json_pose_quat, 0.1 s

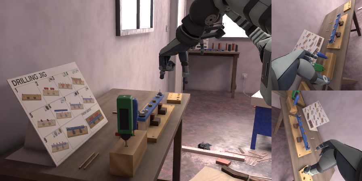R 405 -320 289, 0 0 -100, 87 50 0, 44, tips 12 0 105, 12 78 105, 5 37 62, -8 33 55. L 415 317 283, 0 0 -100, -86 51 -1, 48, tips 13 2 105, 12 -80 106, 5 -36 62, -9 -34 55. Base. Camera 303 1098 432, 27 -94 -23, -96 -27 0
{"right": {"position": [0.405, -0.320, 0.289], "rotation": [0.001, -0.502, -0.865, 0.000], "gripper": 0.044, "thumb": [0.012, 0.000, 0.105], "index": [0.012, 0.078, 0.105], "middle": [0.005, 0.037, 0.062], "ring": [-0.008, 0.033, 0.055]}, "left": {"position": [0.415, 0.317, 0.283], "rotation": [0.001, -0.496, 0.869, -0.003], "gripper": 0.048, "thumb": [0.013, 0.002, 0.105], "index": [0.012, -0.080, 0.106], "middle": [0.005, -0.036, 0.062], "ring": [-0.009, -0.034, 0.055]}, "base": [0.000, 0.000, 0.000]}

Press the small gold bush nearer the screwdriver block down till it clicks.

{"done": true}
